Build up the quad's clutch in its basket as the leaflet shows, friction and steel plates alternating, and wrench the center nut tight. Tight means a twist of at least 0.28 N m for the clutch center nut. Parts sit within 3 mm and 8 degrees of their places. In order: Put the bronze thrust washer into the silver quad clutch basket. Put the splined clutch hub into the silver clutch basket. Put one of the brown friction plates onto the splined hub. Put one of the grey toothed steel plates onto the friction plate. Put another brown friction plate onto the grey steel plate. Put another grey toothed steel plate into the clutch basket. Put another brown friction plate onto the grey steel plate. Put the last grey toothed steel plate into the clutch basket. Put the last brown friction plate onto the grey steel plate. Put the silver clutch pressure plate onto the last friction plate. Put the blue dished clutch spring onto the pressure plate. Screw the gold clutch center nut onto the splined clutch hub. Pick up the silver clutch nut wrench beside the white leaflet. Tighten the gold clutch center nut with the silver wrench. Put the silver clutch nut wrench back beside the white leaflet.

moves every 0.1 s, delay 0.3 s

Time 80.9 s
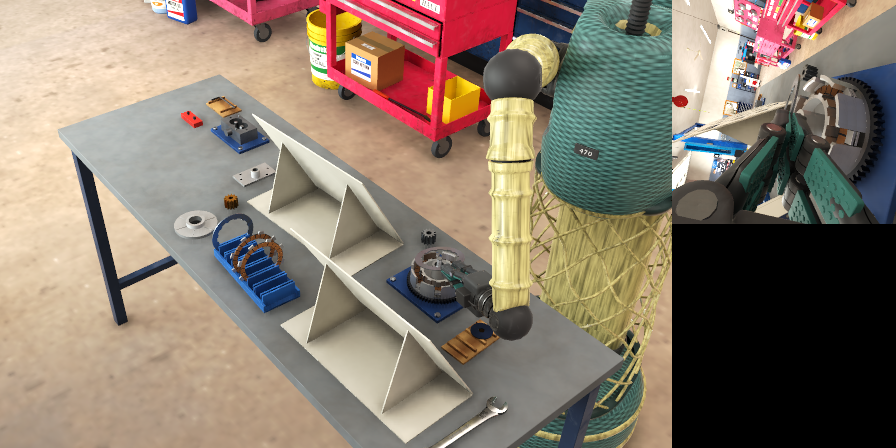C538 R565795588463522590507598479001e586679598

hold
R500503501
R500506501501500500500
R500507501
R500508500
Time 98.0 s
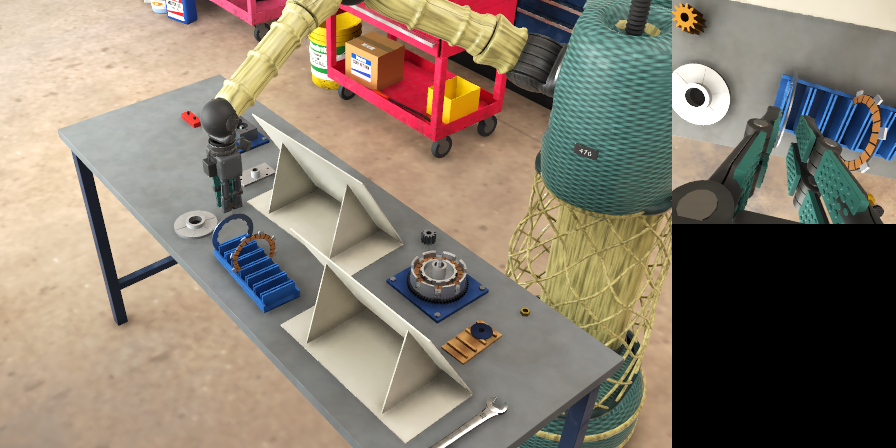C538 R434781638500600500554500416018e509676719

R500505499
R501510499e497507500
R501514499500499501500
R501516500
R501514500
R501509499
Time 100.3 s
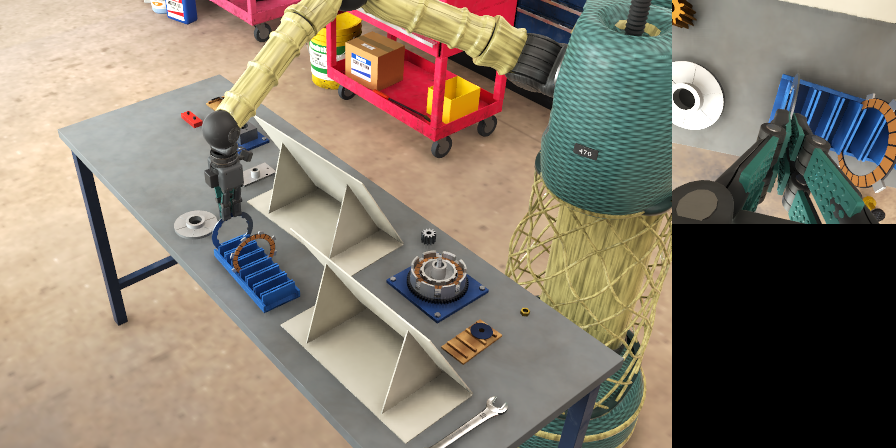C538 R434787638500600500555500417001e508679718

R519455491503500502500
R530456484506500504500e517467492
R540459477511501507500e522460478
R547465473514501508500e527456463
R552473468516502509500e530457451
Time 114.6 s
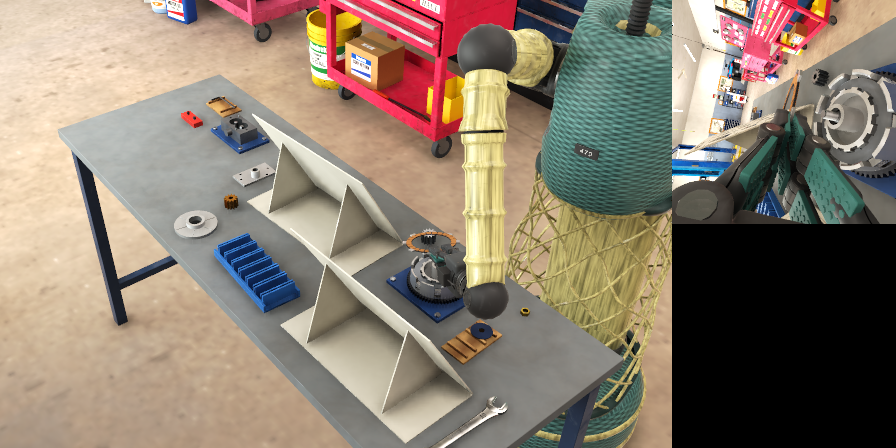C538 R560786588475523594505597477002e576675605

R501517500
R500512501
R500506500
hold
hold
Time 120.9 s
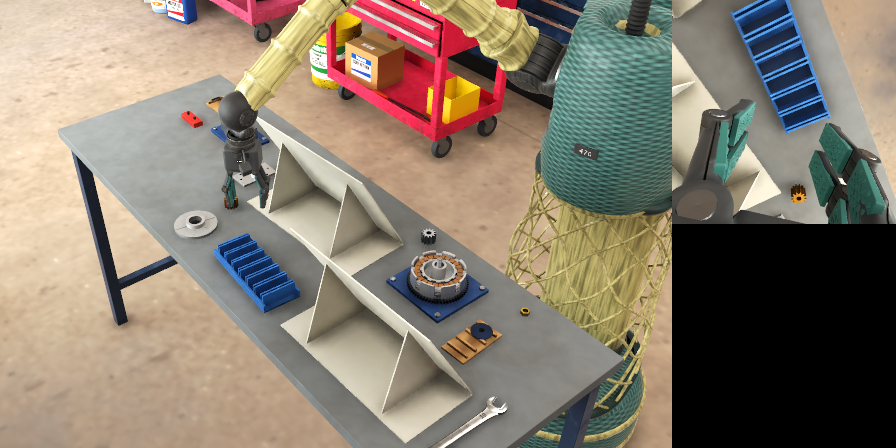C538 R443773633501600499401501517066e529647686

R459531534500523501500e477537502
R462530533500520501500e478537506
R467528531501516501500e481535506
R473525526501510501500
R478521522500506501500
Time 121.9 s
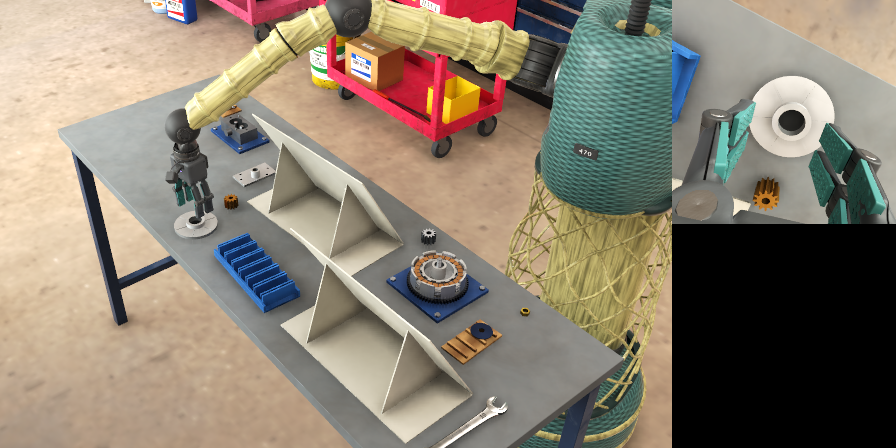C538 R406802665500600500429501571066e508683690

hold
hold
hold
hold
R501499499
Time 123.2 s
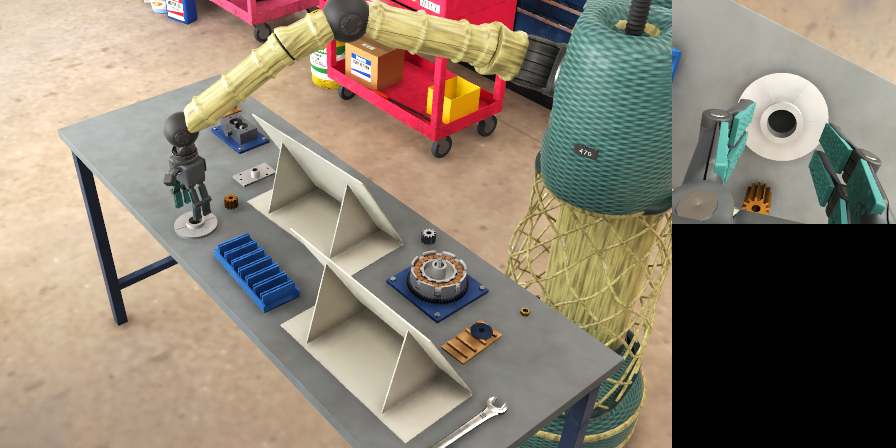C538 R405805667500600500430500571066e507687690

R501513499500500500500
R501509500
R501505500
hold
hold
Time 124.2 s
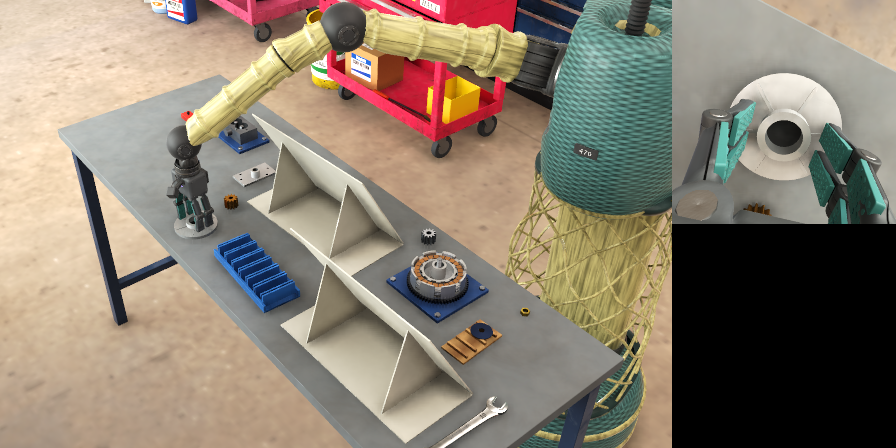C538 R406814666500600500430500571064e505692689

hold
R501495499
R502490499
R507482495500499500500
R513476490500498500500
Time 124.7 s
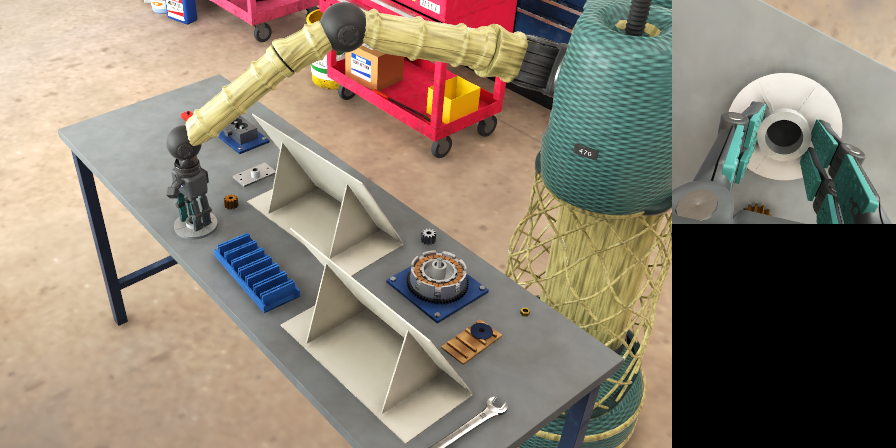C538 R406814667500600500430500571048e505692689

R522471484501495500500e512468498
R530467480501491500500
R536462475500483500500
R540459473500476499500
R540459473500472499500e520460507
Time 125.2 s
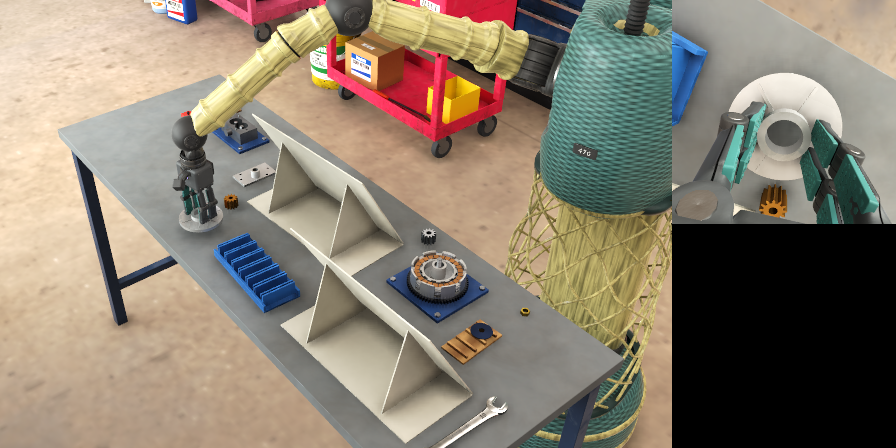C538 R414802660500600500424500565048e511676688

R538462475500469499500e519465512
R536464477500468499500e518468513
R537464477500468499500e518470514
R538462477500467499500e518472515
R540462478500467499500e518474515
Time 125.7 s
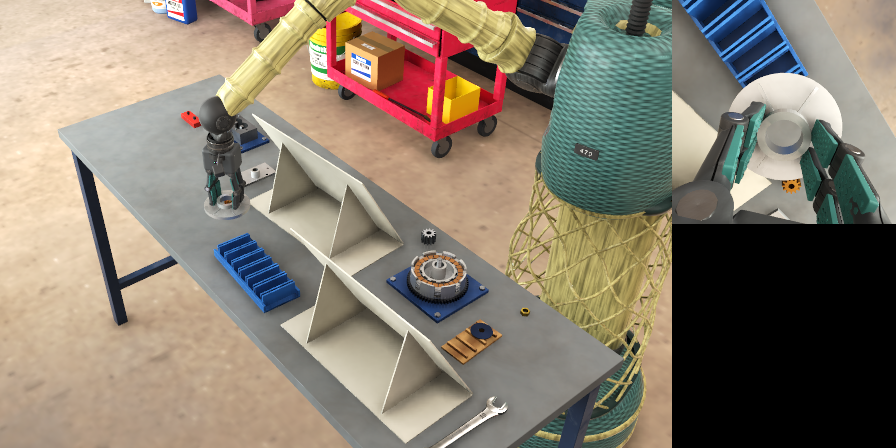C538 R435781646500600500402500518048e523655692

R540463478500468499500e517476516
R539465479500468499500e516479516
R540466479500468499500e516481517
R542466479500468499500e515483517
R544467480500467499500e514485517
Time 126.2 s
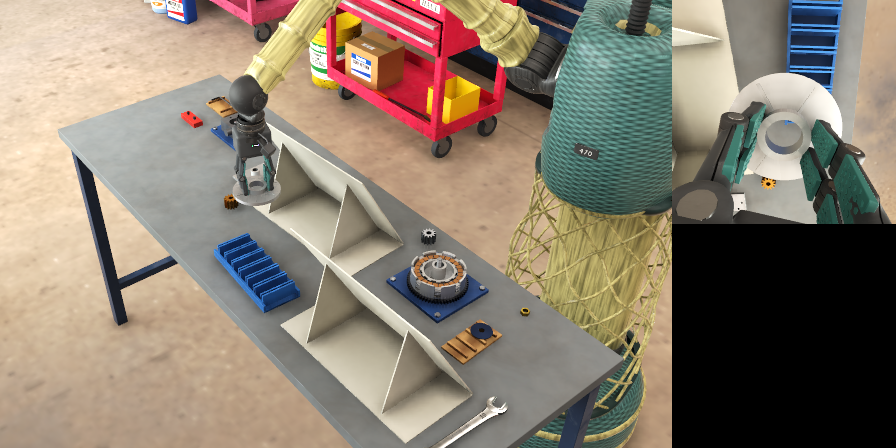C538 R453763635500600500407500463048e531642698

R545469481500467499500e512487516
R546471481500468499500e511488515
R547474481500468499500e510490514
R550478482501467499500e508493513
R551482483501467499500e506495511
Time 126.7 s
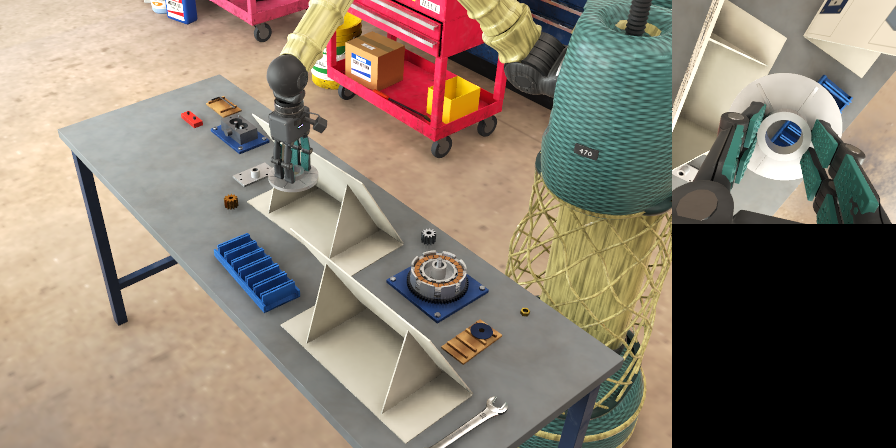C538 R476746624501600500445501416048e540633707

R552486484500468499500e505496509
R553492484500468499500e503498507
R554499485500468499500e500500504
R554505487500468499500e498502500
R553513488500468499500e495504497
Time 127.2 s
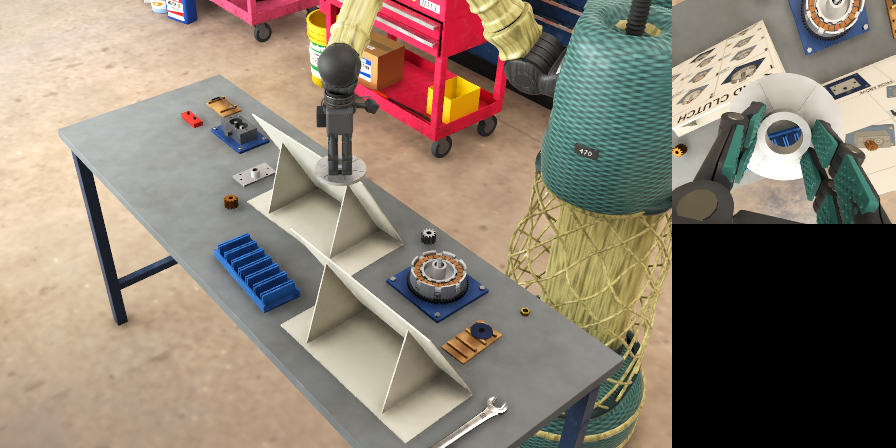C538 R507736613500600502510502401048e546628714

R551519489500468499500e492506492
R548526490500468499500e489509488
R545532492500468499500e487511485
R541537493499468499500e486514481
R537541494499468499500e485516476
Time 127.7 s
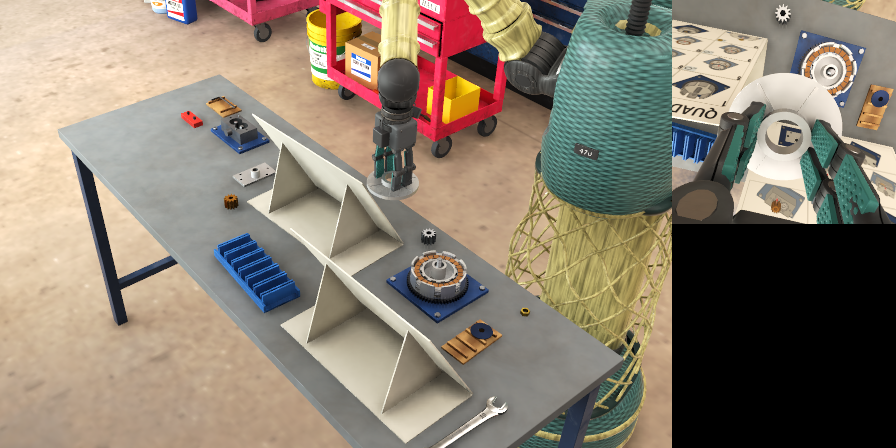C538 R535745606499600503566503425048e543629710

R533547495500470499500e485518470
R529551495500474499500e487519466
R522551496499481500500e490518465
R515547498499488500500e492517467
R509540500499493499500e494515472
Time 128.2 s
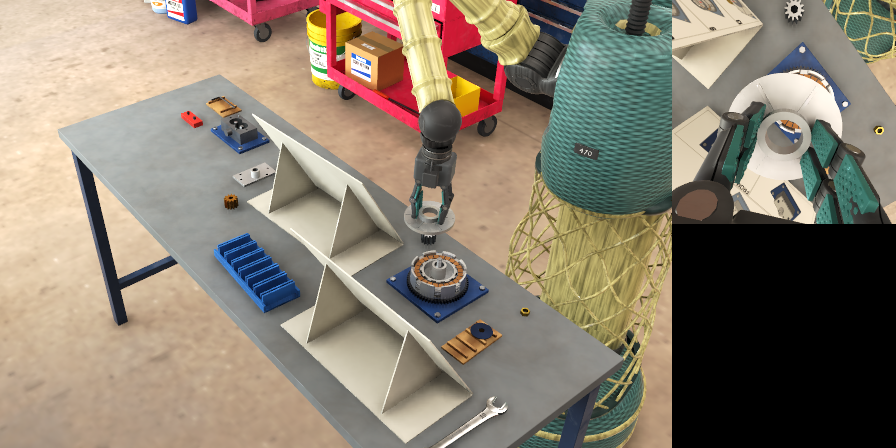C538 R553766603499600502595502468048e537635699

R504534500e496514476
R501528500500499500500e497511480
R501522500e498509484
R501515500
R500508500
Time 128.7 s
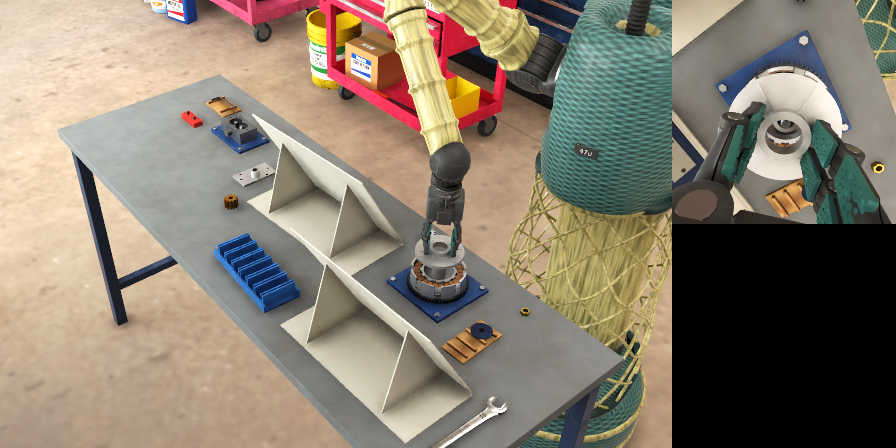C538 R559789602499600501599501485048e533644682

R500504500
hold
hold
hold
hold
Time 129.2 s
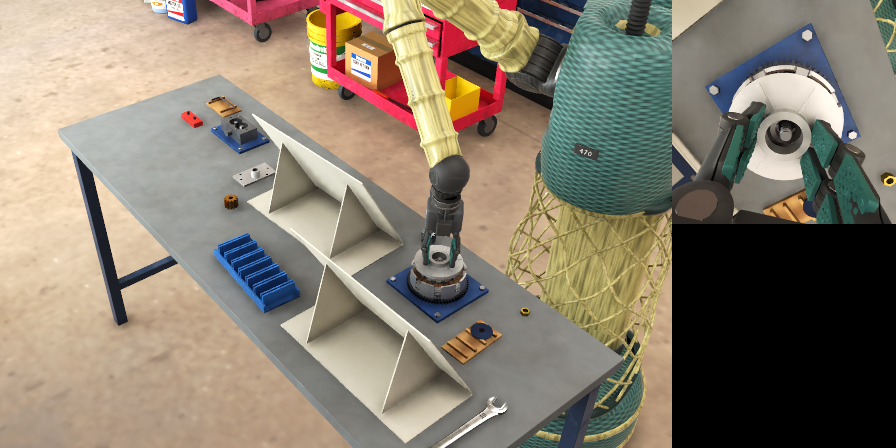C538 R559795602499600501599502485048e533647676

hold
R500499501
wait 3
R501502499
R502505499500501499500
R502506499
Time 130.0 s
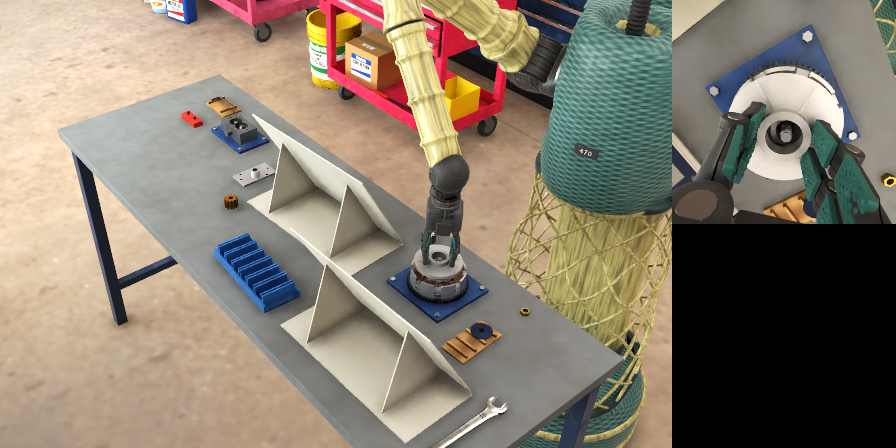C538 R559795603498600501599502485048e533647677

R501507499
R500507500499500500500
R500507500
R501506500
R501505500500500500510
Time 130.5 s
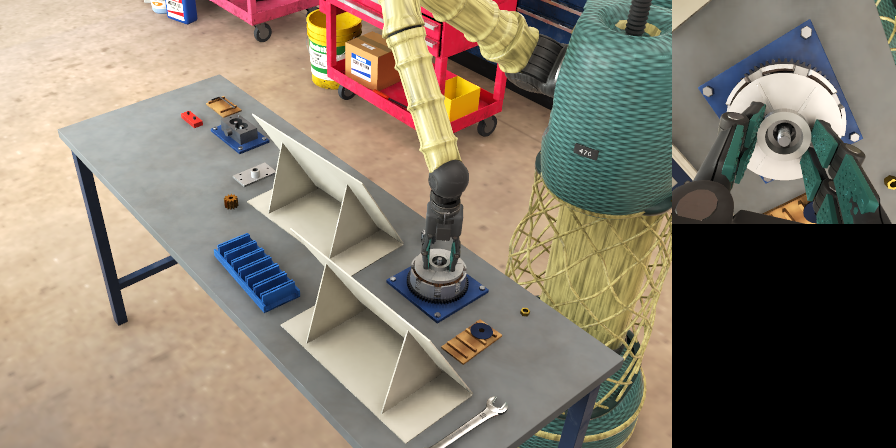C538 R559798602499600501599501484048e532648674

hold
hold
hold
hold
hold
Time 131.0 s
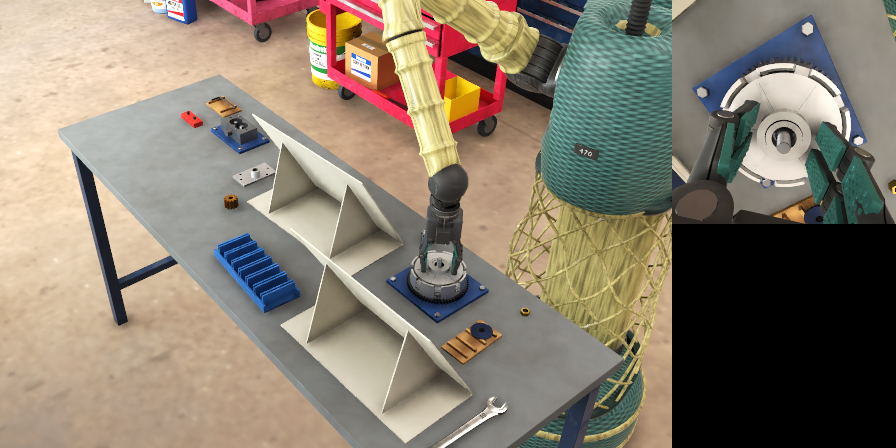C538 R559801602500600501599501484058e532649672

R500496500
R500492500e499498507
R501485500e499495511
R501480499e500493514
R501480496e501494511
R501483491500498500503e502497505
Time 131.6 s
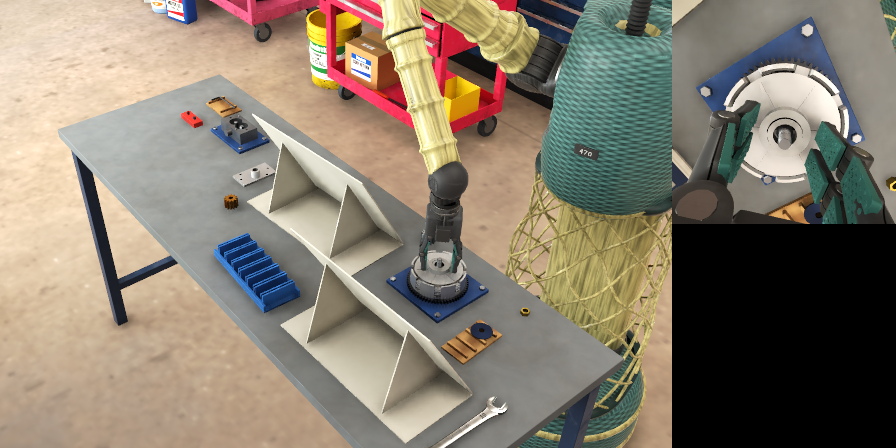C538 R559799602500600501599501484058e532649674

R503486482500493500500e501501497
R506488473500488500500e499506489
R510492465500482500500e498511481
R513497460500478500500e499515473
R519505459500476500500e501519466
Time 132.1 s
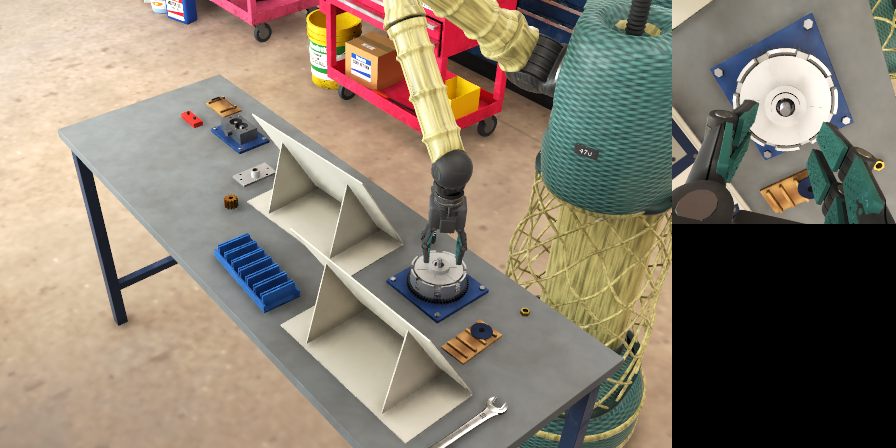C538 R560789596499600500600501492061e533646678

R523512459499475499500e502522462
R525518464499475499500e503523462
R524522469499477500500e504524464
R521523476499480500500
R518521481499483500500
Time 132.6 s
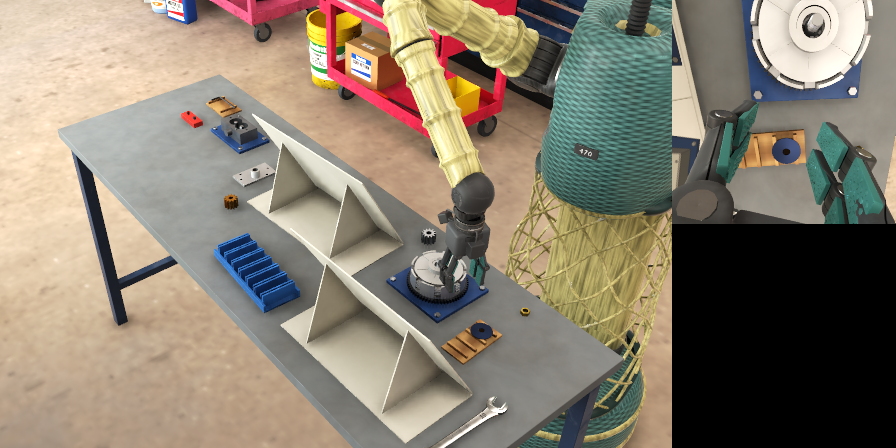C538 R569791575500600501594500535061e533655662

R513518486499488500500
R509516490499494500500
R505511494499497499500
R503507498
R501503500500500500500
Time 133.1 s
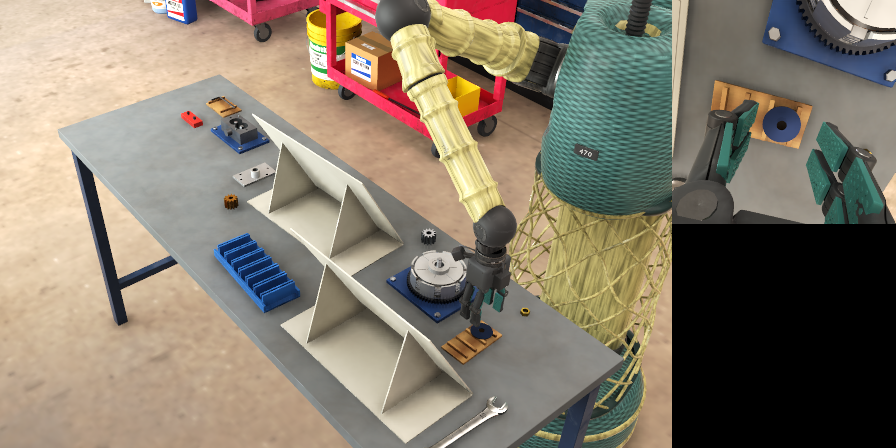C538 R579802563500600500578500562061e535666645

hold
hold
hold
R500503500
R500506500e498505498
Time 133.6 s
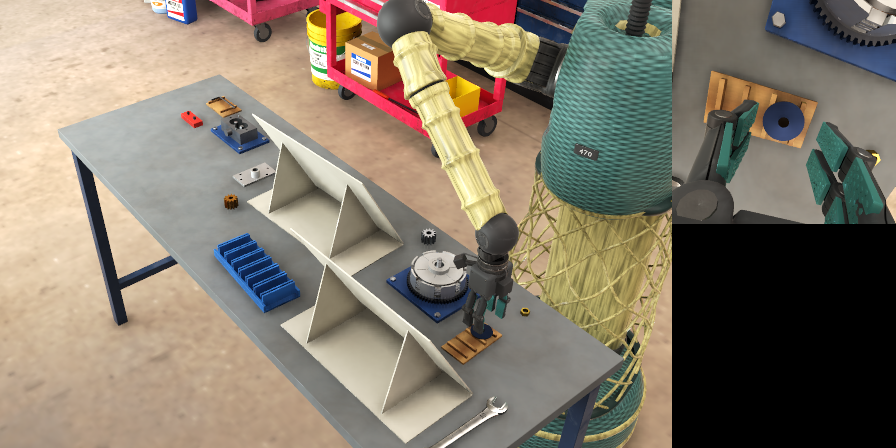C538 R580805562500600500577500564061e536669642

R500511500e498508496
R500515500e500508493
R500516500e501508492
R500514500e501507493
R501510500e501506495
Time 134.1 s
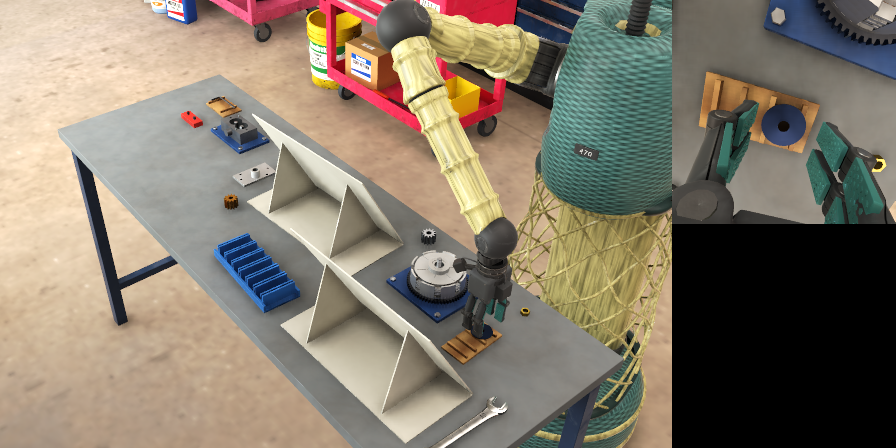C538 R579810562500600500577500563061e536672640

R500506500e500503498
R500502500e500501499
hold
R501500500500500500482
R500500500
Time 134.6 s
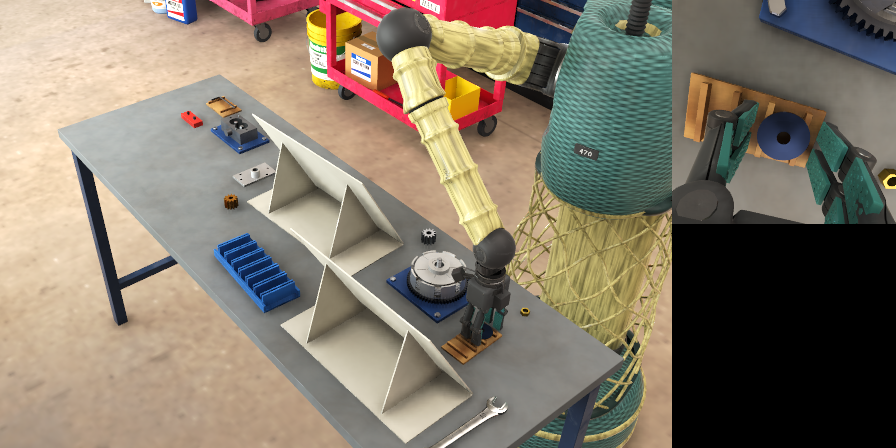C538 R579815562500600500577500564061e536674638

hold
hold
hold
hold
R501495500
R500490501
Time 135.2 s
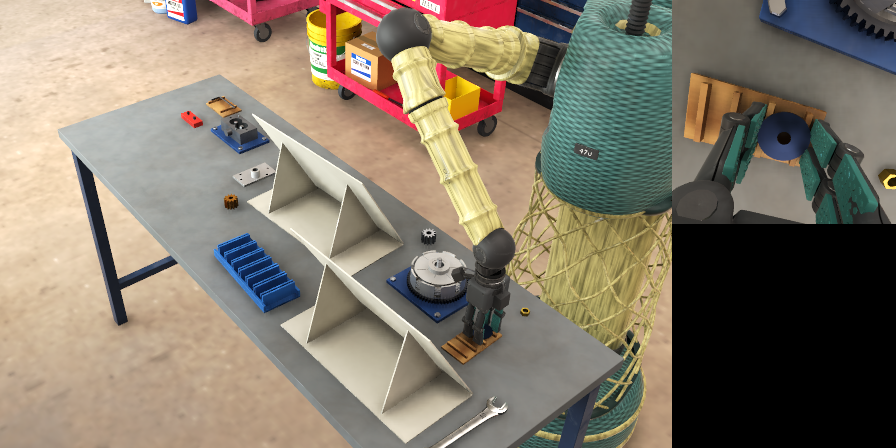C538 R579815562500600500577500564046e536674638

R497484506
R494479512e493486520
R490473521500497500500e489483530
R485468529500493501500e485480540
R483464535500487501500e482481549
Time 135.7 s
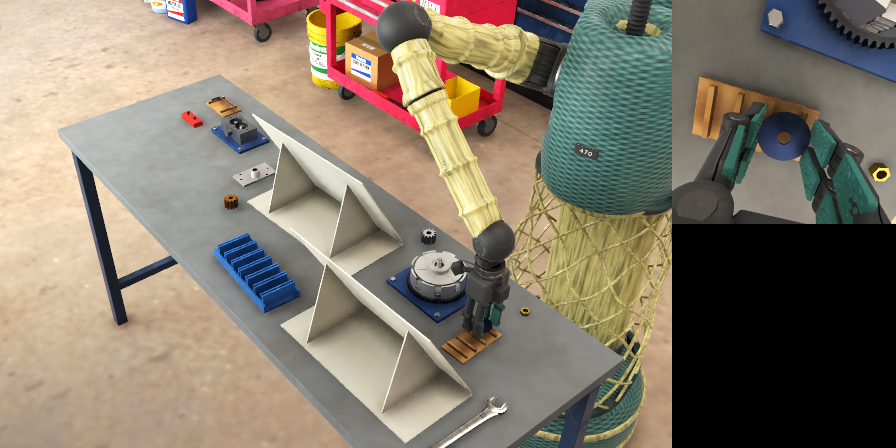C538 R578808565500600500577500563046e535670643

R482463538501482500500e480484555
R482467538501482500500e482488554
R483474535501483500500e484492549
R483485533501484500500e486499542
R483496531501485501500e486504536
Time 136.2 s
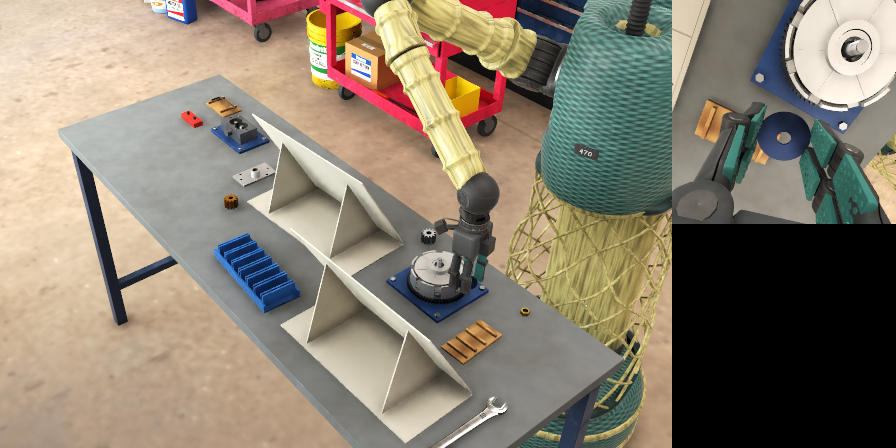C538 R570791581499600499562501579046e527661664

R484505529501488501500
R485510525501491500500
R490514517501494500500
R495515509
R498512503
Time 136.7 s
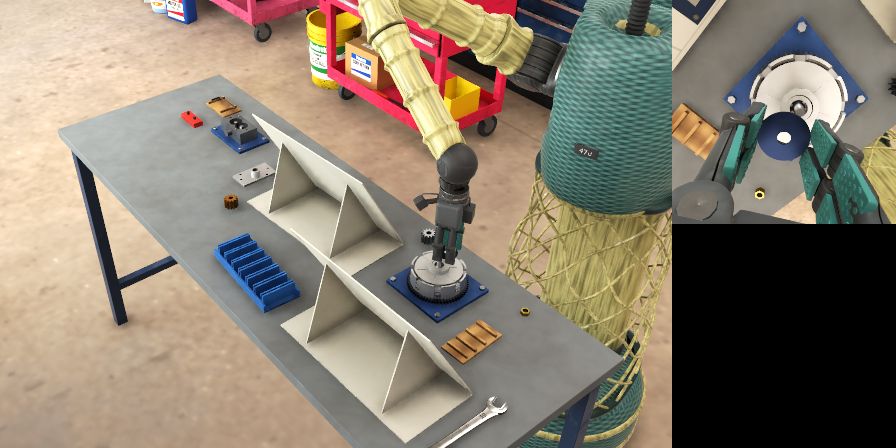C538 R561788600499600499537501593046e518662690

R500508501e498506498
hold
R500501500
hold
hold
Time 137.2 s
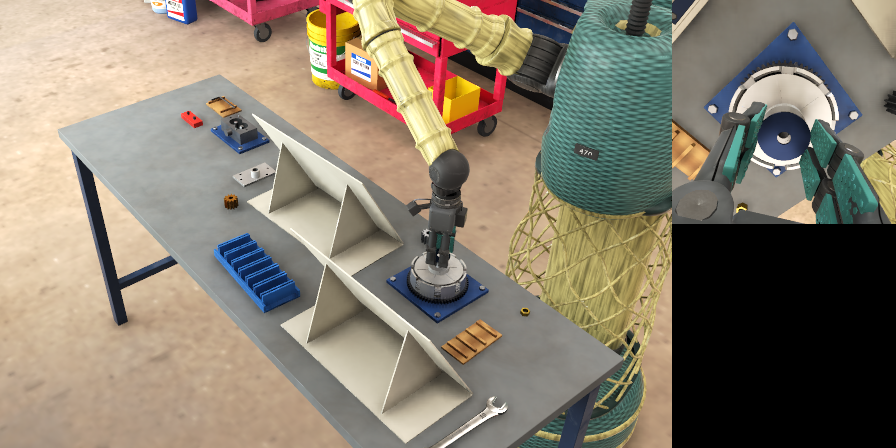C538 R559794603499600500535500594046e517665690

hold
hold
R501502500
R501503500
R501505499
R501506499
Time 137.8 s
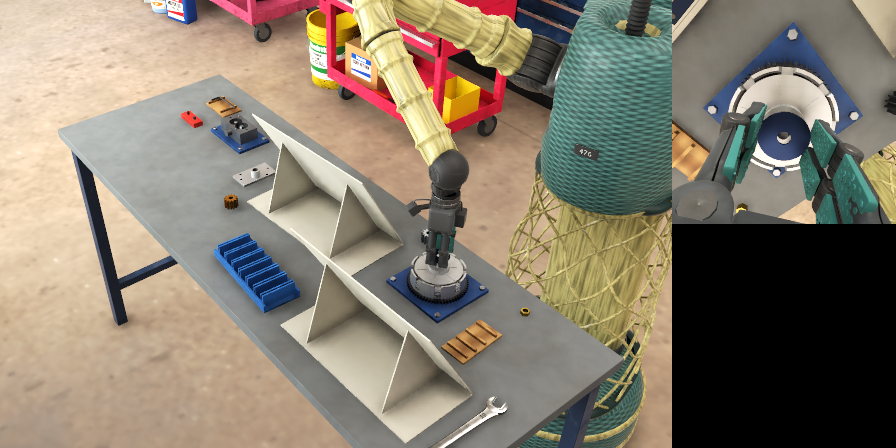C538 R559794603499600500535500594046e517665690

R501507500
R500507500
R500506500
R501505500500500500510
R501503500
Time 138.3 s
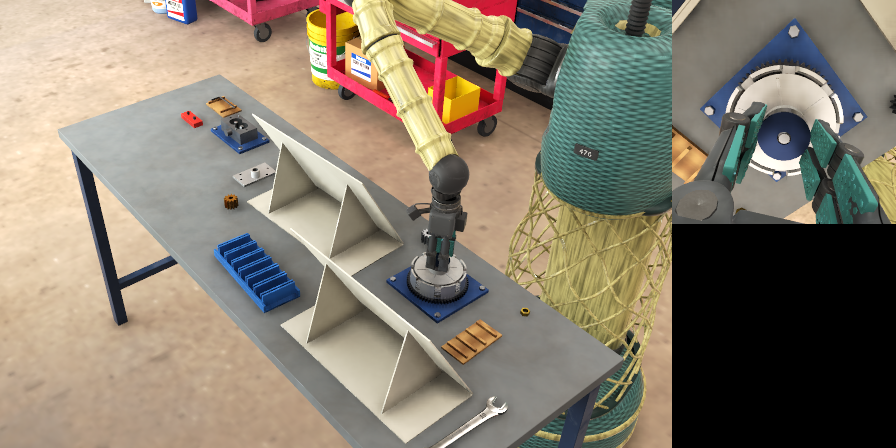C538 R559797603499600500535500594046e517666688

hold
hold
hold
hold
R500495500
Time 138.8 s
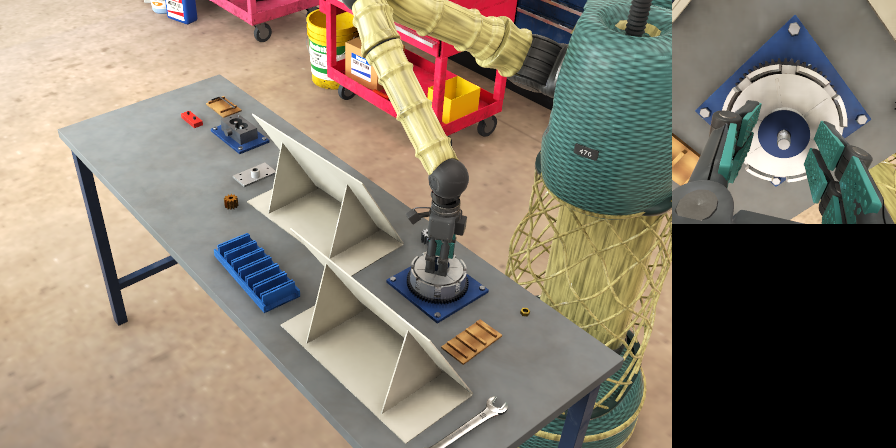C538 R559799603499600500535500594056e517666686

R500490500
R502485500e501495507
R504481499e502493508
R512483497500498500500e505491500
R522488494500495500478e507492489
R534493490500488500500e509494477
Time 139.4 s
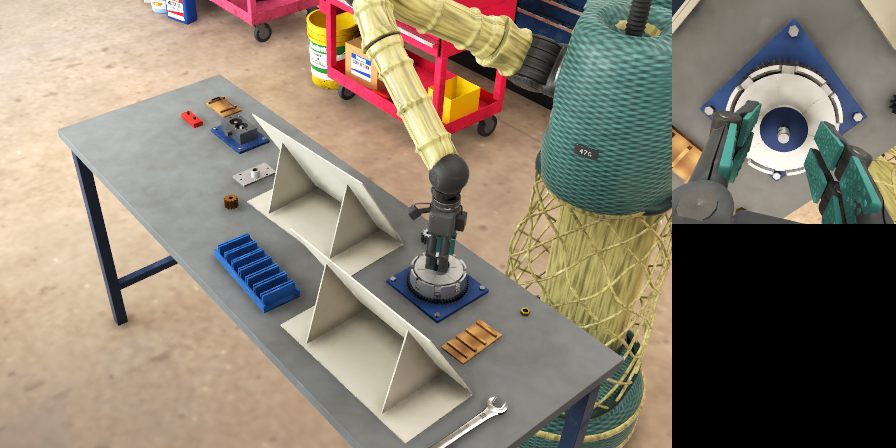C538 R560795603499600500535500594056e517665688

R543498486500482500500e512497466
R550507481501477500500e514502453
R553515477501474499500e517509444
R550521474500474499500e517514443
R545523474499476499500e518517446
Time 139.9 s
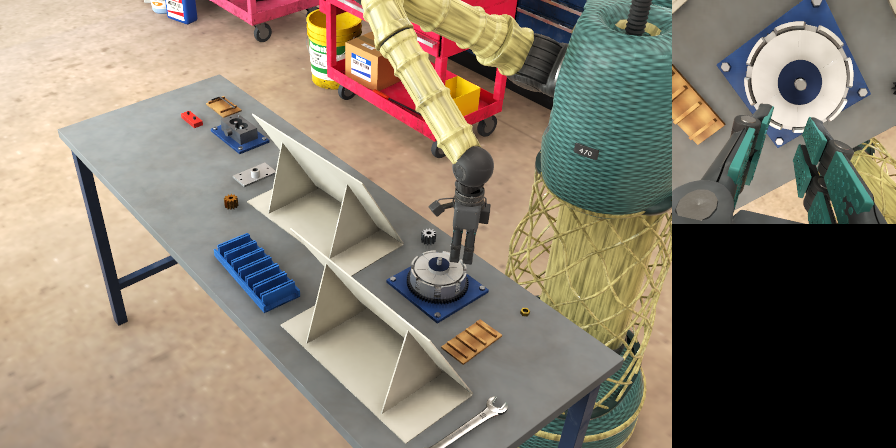C538 R574789598499600500519501598034e521661680

R539521477499479499500e517517453
R533519481500483499500e514516462
R525515485499488499500e513513471
R518513489499493499500e510510479
R511509493499497500500e506508486
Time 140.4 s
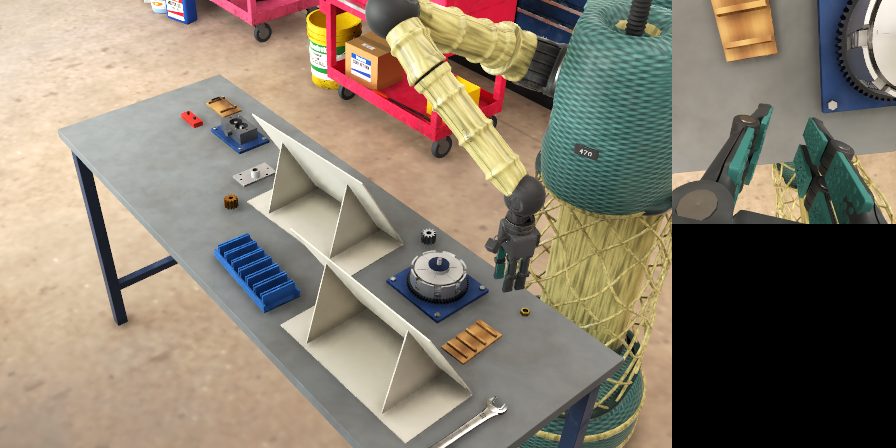C538 R601801584500600501470499595034e533669645

R506507496e503506492
R502504498e501502497
hold
hold
hold
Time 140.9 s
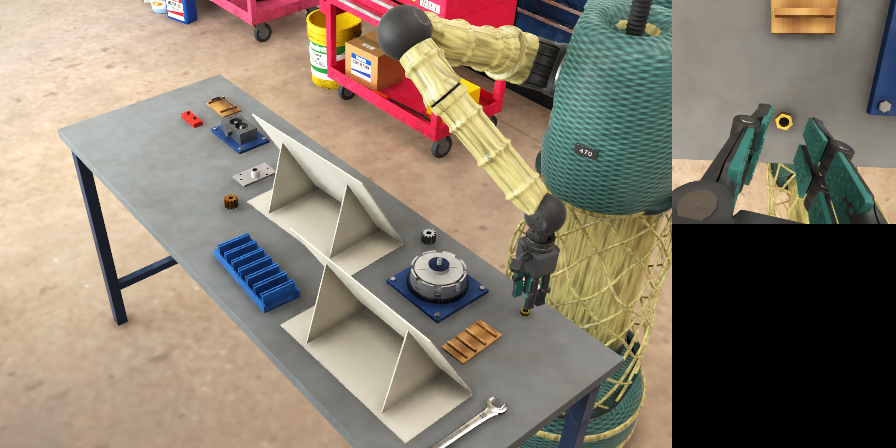C538 R608807579500600500461500592034e536673638

R500502500
R500506501
R500512501
R500516501
R499517501
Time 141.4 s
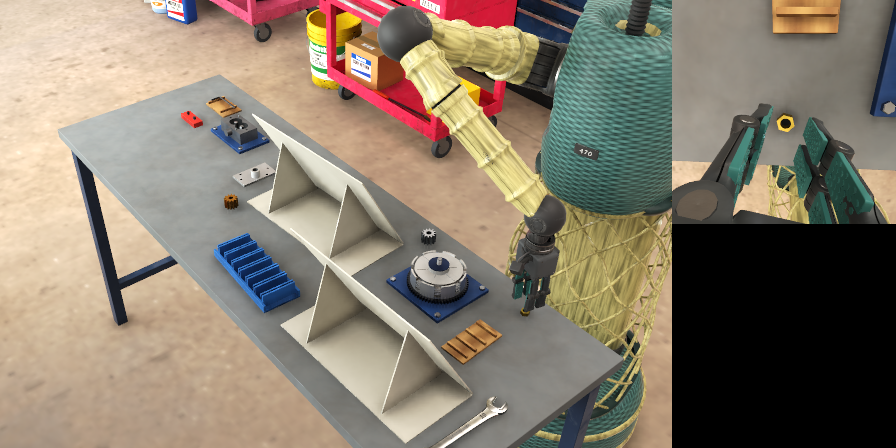C538 R608808579500600500461500592034e536673638

R500515501
R500510500
R500506500500501500500e497507499
Re497506500
hold
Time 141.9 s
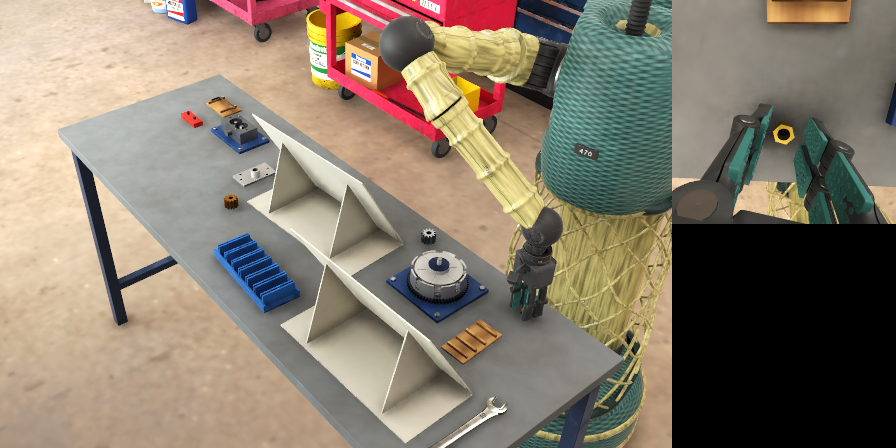C538 R608816580500600500461500592034e537677634

hold
R501500500500500500477
R500500500
hold
hold
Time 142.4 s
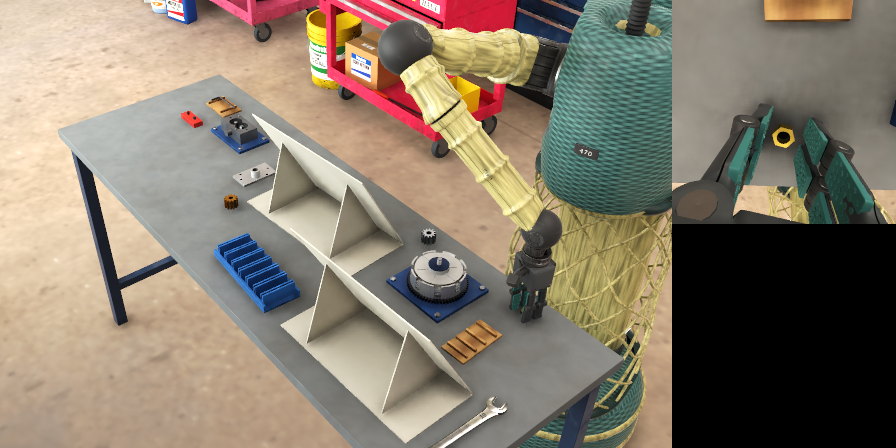C538 R608817579500600500462500593034e536679634

hold
hold
R500495500
R499490501500499500500
R494484503500497500500
R488479505500495500500
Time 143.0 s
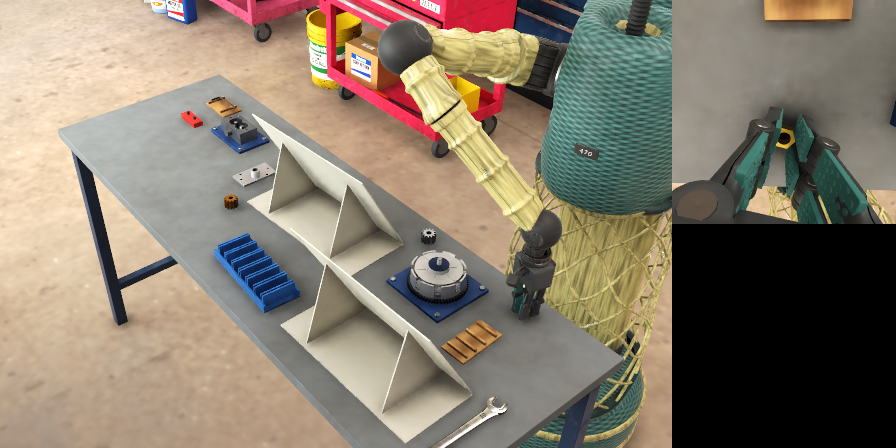C538 R608816579500600500462500593015e536678634

R480475508500488500500
R474473511500479500500e478491538
R470469514500473500500e474493546
R467468517500470500500e475492550
R464468518500468500500e476494553
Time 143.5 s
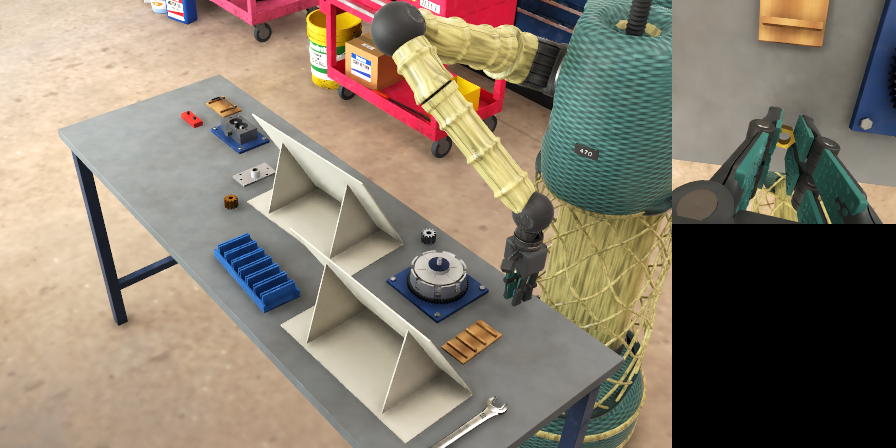C538 R599804583500600499445501583015e530672648

R464471519501467500500e476499554
R463477520500468500500e478503554
R462485520500469500500e480508550
R463492518500472501500e483511543
R466499515500475501500e486513536
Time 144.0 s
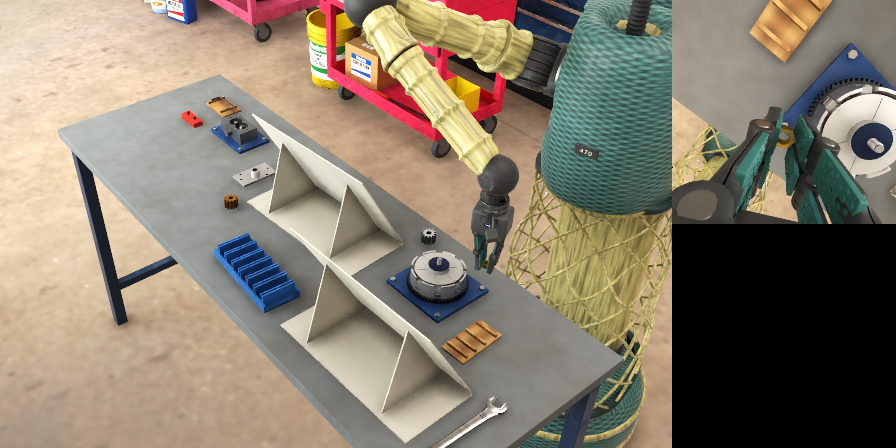C538 R582789592501600499409502542015e519670671

R470504511500480500500e489513528
R474506509501486500500e491512522
R481509507501492501500
R489511504500497501500
R496510501
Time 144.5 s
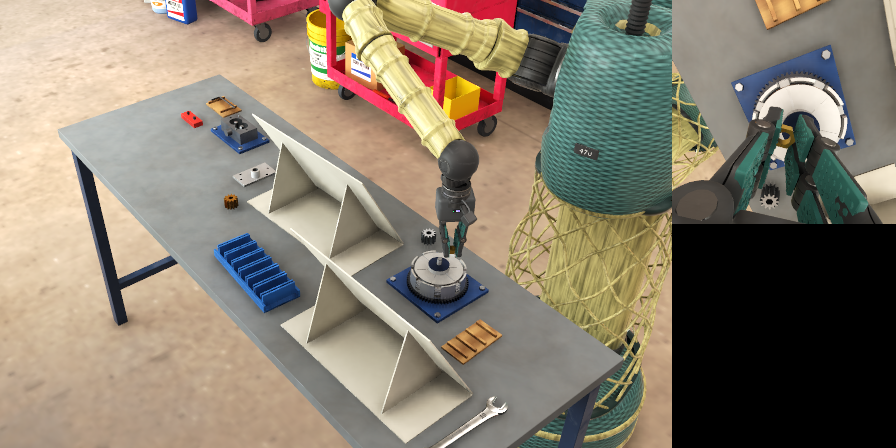C538 R564787601502600499400502497015e510676695

R499508500
R500505500
hold
hold
hold
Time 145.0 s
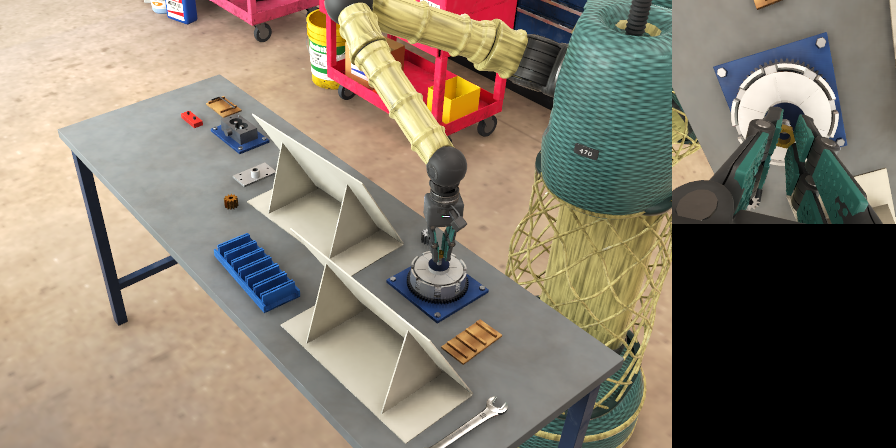C538 R559792603502600499400502493015e508680698

R501501499500499500500
R501503498
R501505499
R501505499
R501505500
R501504500
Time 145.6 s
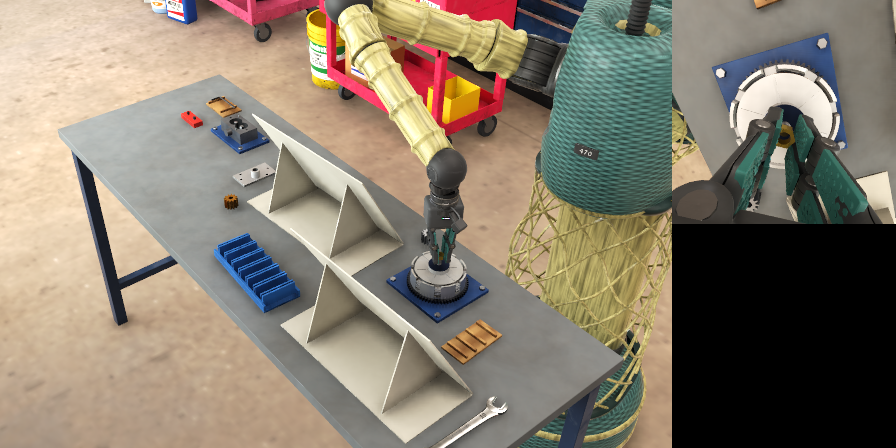C538 R559794603502600499400502492015e508680697

R500503500
R500502500501503501500
R501501500501521501500e501499497
R501501500501541500500
R501501500500550499500e503494498
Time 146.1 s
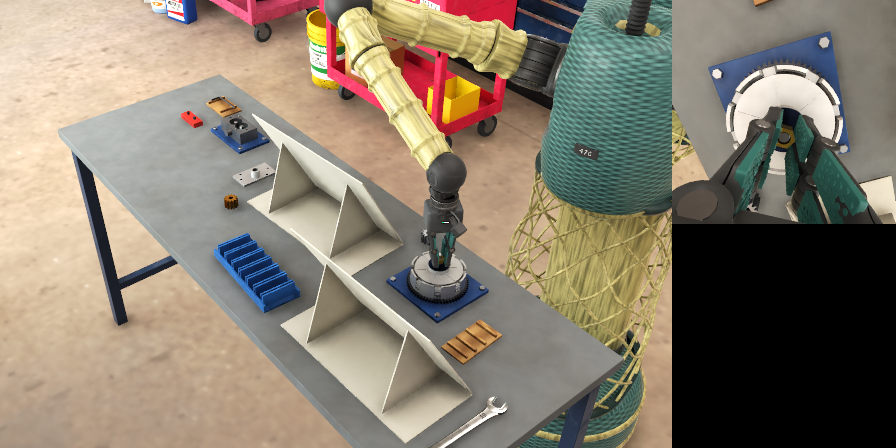C538 R559796603502600500400501492015e508681696

R501501500500551500500
R501501500501551500500e503493496
R501501500501551499500
R501501500501551499500e504492496
R501501500501551500500
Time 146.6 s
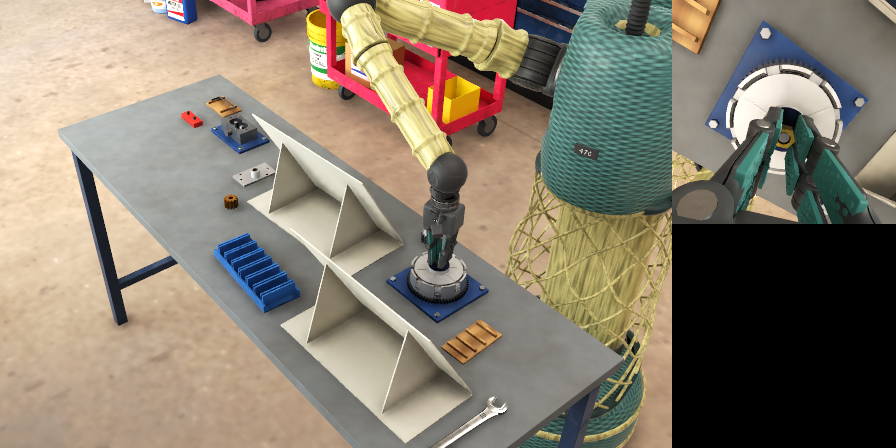C538 R559796603501600500432501573015e510677694

R501501500501551500500e505491495
R501501500501551500500
R501501500501551500500e506490494
R501501500501551500500
R501501500501551500500e507489494
